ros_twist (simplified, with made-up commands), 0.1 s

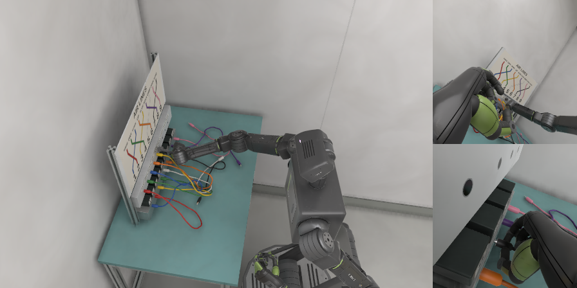R 630 -473 37, 35 -17 -92, -18 -98 11, 1, tips 16 35 105, 18 58 108, 6 45 62, -10 43 56, -22 42 51. L 206 181 250, 8 -99 9, -87 -11 -49, 17, tips 17 -25 106, 17 -69 108, 6 -44 75, -10 -40 66, -21 -39 59. Base. Camera 369 875 1746, 1 -64 -77, -100 0 -2

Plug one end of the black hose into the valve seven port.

right_twist: {linear: {x: 0.011, y: 0.013, z: 0.013}, angular: {x: -0.33, y: 0.03, z: 0.03}}
right_gripper: {position: 0.000}
right_thumb: {thumb_x: 0.000, thumb_y: 0.000, thumb_z: 0.000}
right_index: {index_x: 0.000, index_y: 0.000, index_z: 0.000}
right_middle: {middle_x: 0.000, middle_y: 0.000, middle_z: 0.000}
right_ring: {ring_x: 0.000, ring_y: 0.000, ring_z: 0.000}
right_little: {little_x: 0.000, little_y: 0.000, little_z: 0.000}
left_twist: {linear: {x: 0.000, y: 0.000, z: 0.000}, angular: {x: 0.00, y: 0.00, z: 0.00}}
left_gripper: {position: 0.017}
left_thumb: {thumb_x: 0.000, thumb_y: 0.000, thumb_z: 0.000}
left_index: {index_x: 0.000, index_y: 0.000, index_z: 0.000}
left_middle: {middle_x: 0.000, middle_y: 0.000, middle_z: 0.000}
left_ring: {ring_x: 0.000, ring_y: 0.000, ring_z: 0.000}
left_little: {little_x: 0.000, little_y: 0.000, little_z: 0.000}
cmd_vel: {linear: {x: 0.000, y: 0.000}, angular: {z: 0.00}}
